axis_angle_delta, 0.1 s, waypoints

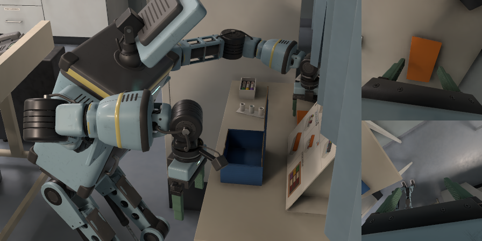R 480 -411 303, 0 0 -100, 0 -100 0, 110. L 571 522 36, 1 0 -100, 98 21 1, 83. Base. Camera 873 -1289 1085, -36 78 -51, 92 40 -4

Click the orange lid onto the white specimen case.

right position: 0.0 0.0 0.0; rotation: 0.41 0.22 -0.89 0.1
left position: 0.3 0.0 0.0; rotation: -0.26 0.17 0.95 1.4
base: 0.0 0.0 0.1
